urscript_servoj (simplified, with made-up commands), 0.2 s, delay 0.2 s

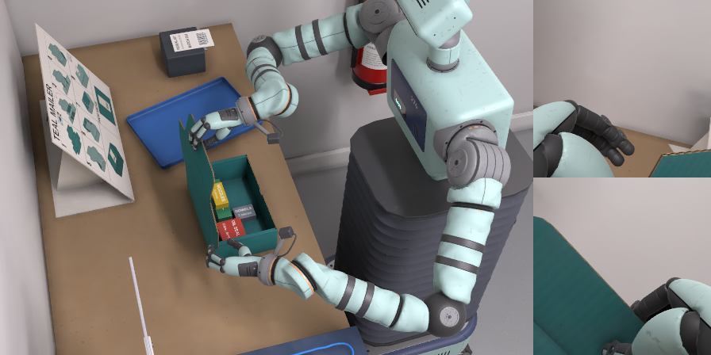R joints 67 33 -47 115 37 -111 102, 577 -46 1059, 60 1 -80, 80 0 60, 0, tips 13 35 104, 17 45 105, 4 45 105. L joints 33 50 -20 102 79 -36 70, 585 170 977, 18 -91 -37, -98 -19 -3, 28, tips 13 -19 105, 18 -60 105, 3 -60 105. Torso joints 229. Base. Camera 792 1074 2307, -20 -61 -77, -96 29 2
right: servoj([1.1709, 0.5712, -0.8184, 2.0065, 0.6492, -1.9411, 1.7828])
right: rq_move(255)
right: set_thumb([0.013, 0.035, 0.104])
right: set_index([0.017, 0.045, 0.105])
right: set_middle([0.004, 0.045, 0.105])
left: servoj([0.5767, 0.8743, -0.3518, 1.7806, 1.3849, -0.6205, 1.2289])
left: rq_move(165)
left: set_thumb([0.013, -0.019, 0.105])
left: set_index([0.018, -0.060, 0.105])
left: set_middle([0.003, -0.060, 0.105])
set_torso([0.229])
set_base([0.000, 0.000, 0.0000])

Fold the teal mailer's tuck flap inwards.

right: servoj([1.1006, 0.6201, -1.0119, 2.0696, 0.1817, -1.8249, 1.9117])
right: set_thumb([0.017, 0.062, 0.089])
right: set_index([0.016, 0.027, 0.096])
right: set_middle([0.004, 0.033, 0.099])
left: servoj([0.5804, 0.8723, -0.3540, 1.7748, 1.3868, -0.6209, 1.2263])
left: rq_move(164)
set_base([0.000, 0.000, -0.0001])
